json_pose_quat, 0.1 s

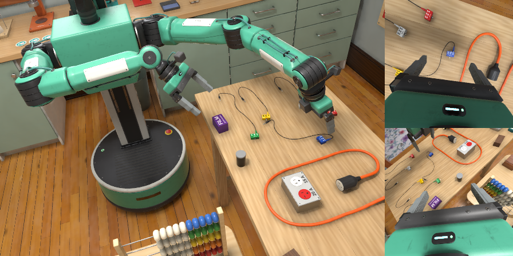R 602 308 214, 44 60 -67, 81 -59 0, 110. L 723 657 109, -3 31 -95, 100 8 0, 110. Camera 1390 143 856, -72 11 -69, 26 96 -12
{"right": {"position": [0.602, 0.308, 0.214], "rotation": [0.183, -0.816, -0.413, -0.360], "gripper": 0.110}, "left": {"position": [0.723, 0.657, 0.109], "rotation": [0.116, -0.669, -0.726, -0.106], "gripper": 0.110}}

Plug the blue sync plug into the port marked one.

{"left": {"position": [0.722, 0.658, 0.110], "rotation": [0.116, -0.670, -0.725, -0.106]}}
